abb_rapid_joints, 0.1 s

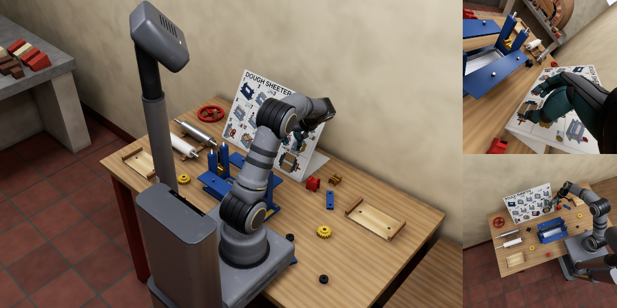R joints -4 25 4 96 41 59 -104, 470 159 992, 1 -1 -100, 1 100 -1, 41, tips 13 13 105, 18 66 105, 4 66 105. Torso joints 573. Base. Camera -569 -613 2015, 54 55 -64, 70 -71 -3
MoveAbsJ [-3.7,25.4,4.4,96.5,40.6,59.3,-103.9], vmax, fine, tool0;
g_MoveTo 40.5;
Set_thumb [12.9,12.7,104.6];
Set_index [18.3,65.8,105.2];
Set_middle [3.8,65.8,105.3];
Set_torso [573.1];
Set_base [0.0,0.0,0.0];

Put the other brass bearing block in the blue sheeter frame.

MoveAbsJ [2.0,35.8,2.6,87.1,40.4,62.5,-109.7], vmax, fine, tool0;
g_MoveTo 40.8;
Set_thumb [13.0,13.2,104.6];
Set_index [18.3,65.9,105.2];
Set_middle [3.8,65.7,105.2];
Set_base [-0.1,0.0,0.0];
